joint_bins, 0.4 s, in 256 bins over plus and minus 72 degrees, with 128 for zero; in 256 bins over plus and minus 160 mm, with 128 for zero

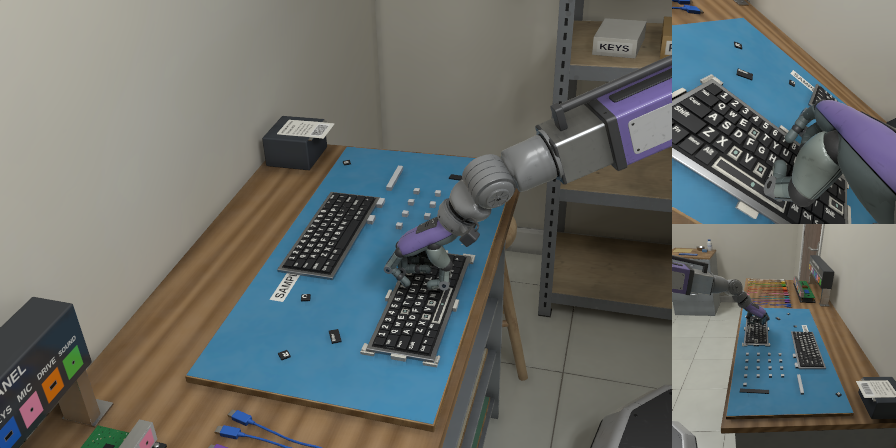R joints -10 72 61 -19 -39 39, 671 85 41, 1 8 -100, 96 -29 -1, 11, tips 17 26 105, 18 69 106, 6 35 81, -9 30 75, -18 31 65. Torso joints 706. Base. Camera 735 1167 872, 5 -84 -54, -100 -1 -8

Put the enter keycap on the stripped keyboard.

127 132 193 146 128 90 31 128 128 128 128 128 128 128 128 129 128 128 129 128 129 131 128 128 128 128
